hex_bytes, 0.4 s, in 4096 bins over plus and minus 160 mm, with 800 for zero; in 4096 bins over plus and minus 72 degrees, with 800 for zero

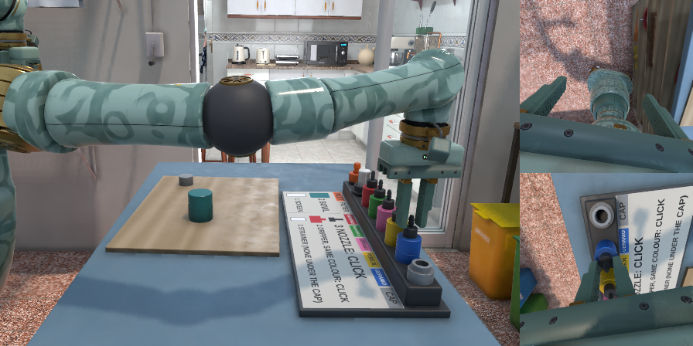R 239 269 641, -1 100 1, -99 -1 -13, 20. L -566 153 1059, 0 100 0, 95 0 -32, 110. Base. Camera 384, 0 30 96, 100 -1 0

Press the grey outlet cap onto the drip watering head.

7EA80B72080C8037D6D0C800800800800800800000800800800
